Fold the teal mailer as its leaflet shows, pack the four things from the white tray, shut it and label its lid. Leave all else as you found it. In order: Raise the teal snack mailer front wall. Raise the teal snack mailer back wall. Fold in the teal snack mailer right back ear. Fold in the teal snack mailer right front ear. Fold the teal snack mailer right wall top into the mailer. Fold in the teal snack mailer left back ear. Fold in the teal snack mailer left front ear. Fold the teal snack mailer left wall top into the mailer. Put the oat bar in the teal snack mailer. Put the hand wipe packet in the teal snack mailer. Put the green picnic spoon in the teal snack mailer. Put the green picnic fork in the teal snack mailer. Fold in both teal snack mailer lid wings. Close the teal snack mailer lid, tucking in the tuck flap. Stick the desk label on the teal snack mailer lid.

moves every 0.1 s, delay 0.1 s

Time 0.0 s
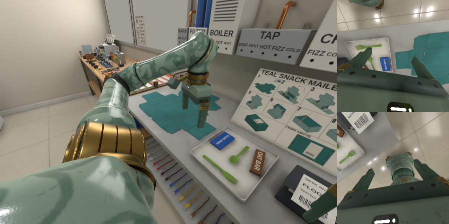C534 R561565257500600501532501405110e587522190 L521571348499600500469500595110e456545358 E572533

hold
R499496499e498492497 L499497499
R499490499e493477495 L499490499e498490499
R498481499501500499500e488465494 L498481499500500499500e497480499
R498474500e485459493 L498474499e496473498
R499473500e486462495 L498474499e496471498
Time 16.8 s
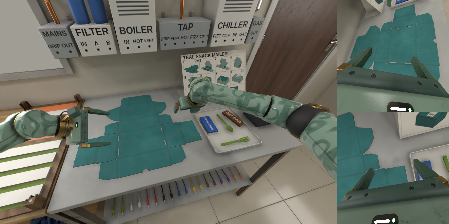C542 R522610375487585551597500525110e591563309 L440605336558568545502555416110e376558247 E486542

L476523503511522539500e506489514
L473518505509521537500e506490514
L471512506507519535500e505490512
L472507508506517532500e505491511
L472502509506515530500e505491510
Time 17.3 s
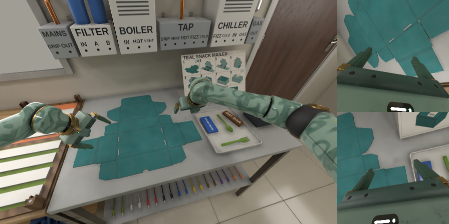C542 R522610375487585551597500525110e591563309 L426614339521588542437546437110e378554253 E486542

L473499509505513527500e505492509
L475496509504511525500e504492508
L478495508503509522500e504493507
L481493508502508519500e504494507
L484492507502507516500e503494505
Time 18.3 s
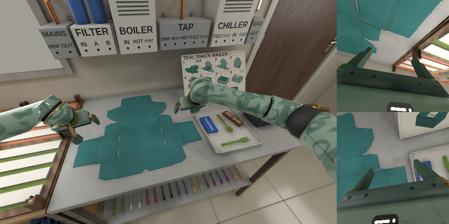C542 R522610375487585551597500525110e591563309 L408610346480585549408500461110e381548259 E486542

hold
L500500499500500500500
L500499499
hold
hold
hold
L500499499
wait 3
R498513504500500500460 L498513504500500500460
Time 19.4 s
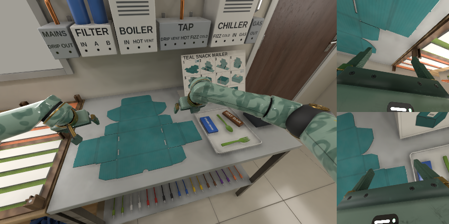C542 R522610375487585551597500525110e591563309 L408610346480585549408500462110e381548259 E486542

R496527509500500500460 L496527510500500500460
R495535511500500500460 L495535512500500500460
R495533511500500500460 L495533512501500500460
R496530508501500500460 L496530509501500500460
R497527506501500500470 L497527507500500500460
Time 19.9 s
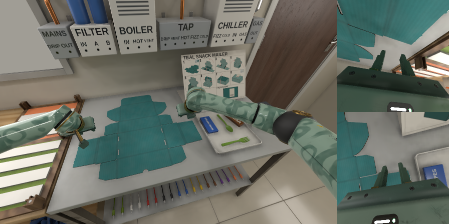C542 R520626381487585551597500525018e584570309 L406626351480585549408500462030e386557262 E486542

R499522503 L498521503
R500516499 L500514500
R500507498 L500507498
L500503499
hold
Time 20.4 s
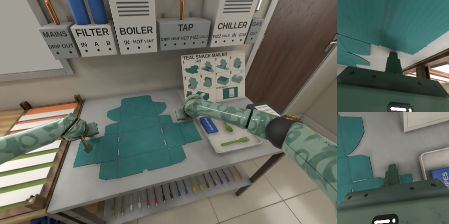C542 R519632382487584552597500525000e582573309 L405633352480585549408500461000e388561264 E486542

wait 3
L500500501
L500501502
hold
hold
L500503501
L500504501
hold
L500505501
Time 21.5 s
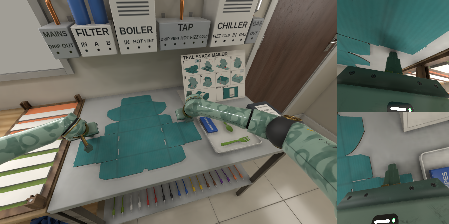C542 R519632382487584553597500525000e582573309 L405633352479585549408500461000e388561264 E486542

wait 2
R501504493 L501503496
R502501487 L503501489
R504501477 L505500479
R506501470e518498493 L506500471
R506501468 L506501469
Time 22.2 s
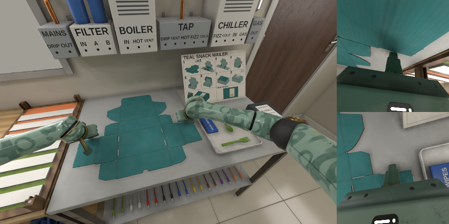C542 R520631376487584552597500525000e588573306 L406633346479585549408500462000e384560259 E486542

R506501470 L505501470500500500500
R506501470 L506501470
R506501470 L506501469
R506501470499499500500 L506501469
R505501472 L505501472e491495488
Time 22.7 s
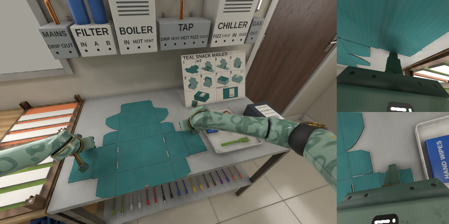C542 R523631360487584552597500525000e597573302 L409633331479584549408500462000e378559251 E486542

R503501482 L503501482e495494495
R501498493 L501498493
R497482497500498499500 L502483501499498498500
R493466495502494499500 L506468506499494495500
R486471482505484498500 L514471509497487489500
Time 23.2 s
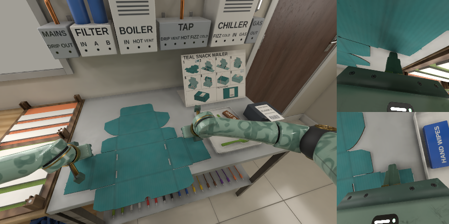C542 R524626353486584552596499528000e600571301 L411628325480585548409502460000e376554249 E486542

R480486470507476496500e507494498 L523486511495482484500
R476495464508472495500 L527497512494479482500
R476497463508471495500 L527501511494478482500
R475498460509470496500 L528501511494478481500
R475499459509470496500 L529500511494478481500
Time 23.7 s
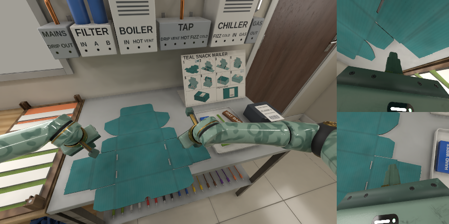C542 R513620337468579553574486566000e603571299 L423623331492593535432520430000e383556259 E486542

R476499460509471496500 L528500511495478481500
R476498461508471496500 L527500512495478481500
R476498460508471495500e494500504 L528500512495478481500
R476498459509471495500e491500507 L529500512495478481500
R477498459509471496500 L529499513495478481500
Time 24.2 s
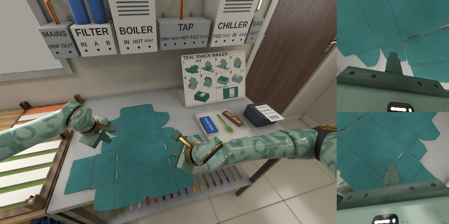C542 R500619316448574543529468590000e600572300 L439624338513596526475528407000e391563265 E486542

R477499458508471496500 L529499513494478481500
R477499460508471495500 L528499513495478481500
R478499461508473496500 L528499513495478481500
R487499475505483498500 L528498513495478481500
R496499491501494499500 L528498513495478481500
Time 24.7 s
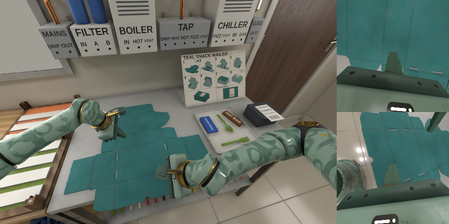C542 R489618295436573525480453586000e592573304 L454623345536590526524518404000e399572268 E486542

L529498514495478481500
L525498514496480483500
L516499509497487489500
hold
hold
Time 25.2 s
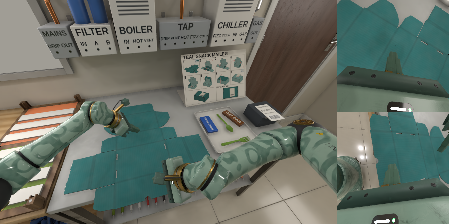C542 R489618294436573524478453586000e592573305 L465623351550581532555499417000e405578269 E486542

L500499499501500500500
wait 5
L500499499
hold
hold
hold
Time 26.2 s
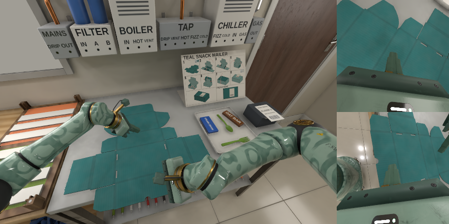C542 R489618294436573524478453586000e592573305 L465623351550580533556500417000e405578268 E486542

R501504497501500500540 L501508500
R502508494502500500540 L501516500
R502509492503500501540 L501518500
R502509492503500501539 L500514500
R503510492503500501500 L500510500
